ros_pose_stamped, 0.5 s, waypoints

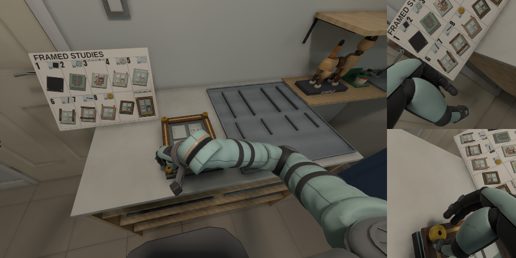R 364 10 76, 2 3 -100, 76 65 3, 32, tips 12 17 104, 20 61 105, 5 62 105. L 436 443 177, 0 0 -100, -97 25 0, 11, tips 13 -23 104, 13 -56 105, 6 -36 62. Base. Head -12 42. Camera 140 -15 513, 63 -15 -76, -20 -98 3
right_pose: {position: {x: 0.3635, y: 0.0095, z: 0.0759}, orientation: {x: 0.419, y: 0.908, z: 0.015, w: 0.001}}
right_gripper: {position: 0.0315}
right_thumb: {thumb_x: 0.0118, thumb_y: 0.0173, thumb_z: 0.1042}
right_index: {index_x: 0.0200, index_y: 0.0613, index_z: 0.1054}
right_middle: {middle_x: 0.0046, middle_y: 0.0616, middle_z: 0.1048}
left_pose: {position: {x: 0.4361, y: 0.4430, z: 0.1769}, orientation: {x: -0.613, y: 0.790, z: -0.003, w: 0.000}}
left_gripper: {position: 0.0105}
left_thumb: {thumb_x: 0.0126, thumb_y: -0.0230, thumb_z: 0.1043}
left_index: {index_x: 0.0126, index_y: -0.0559, index_z: 0.1050}
left_middle: {middle_x: 0.0057, middle_y: -0.0364, middle_z: 0.0621}
base: {forward: 0.0000, left: 0.0000, turn_left: 0.000}
head: {pan: -0.201, tilt: 0.742}

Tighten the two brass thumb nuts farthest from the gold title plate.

right_pose: {position: {x: 0.3637, y: 0.0093, z: 0.0907}, orientation: {x: 0.420, y: 0.907, z: 0.015, w: 0.002}}
right_gripper: {position: 0.0332}
right_thumb: {thumb_x: 0.0119, thumb_y: 0.0159, thumb_z: 0.1042}
right_index: {index_x: 0.0201, index_y: 0.0625, index_z: 0.1053}
right_middle: {middle_x: 0.0047, middle_y: 0.0626, middle_z: 0.1048}
left_pose: {position: {x: 0.4364, y: 0.4433, z: 0.1765}, orientation: {x: -0.609, y: 0.793, z: -0.005, w: -0.003}}
left_gripper: {position: 0.0103}
left_thumb: {thumb_x: 0.0127, thumb_y: -0.0233, thumb_z: 0.1039}
left_middle: {middle_x: 0.0057, middle_y: -0.0364, middle_z: 0.0622}
base: {forward: -0.0001, left: -0.0002, turn_left: 0.000}
head: {pan: -0.200, tilt: 0.738}
